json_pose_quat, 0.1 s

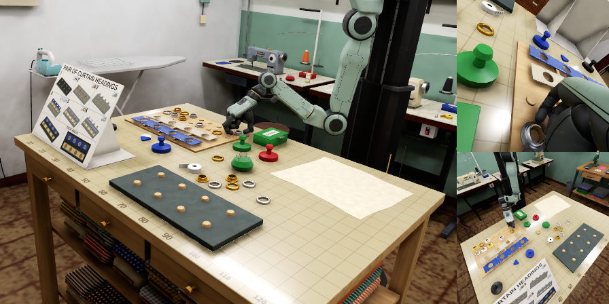R 486 -178 6, 0 0 -100, 99 -11 0, 28, tips 22 24 129, 22 88 130, 8 52 89, -13 48 79. Base. Camera 1356 1239 595, -47 -80 -37, -87 48 7
{"arm": {"position": [0.486, -0.178, 0.006], "rotation": [0.002, 0.745, 0.667, -0.001], "gripper": 0.028, "thumb": [0.022, 0.024, 0.129], "index": [0.022, 0.088, 0.130], "middle": [0.008, 0.052, 0.089], "ring": [-0.013, 0.048, 0.079]}, "base": [0.000, 0.000, 0.000]}

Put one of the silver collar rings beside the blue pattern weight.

{"arm": {"position": [0.486, -0.178, 0.005], "rotation": [0.002, 0.746, 0.666, -0.003], "thumb": [0.022, 0.025, 0.129], "index": [0.022, 0.089, 0.131]}}
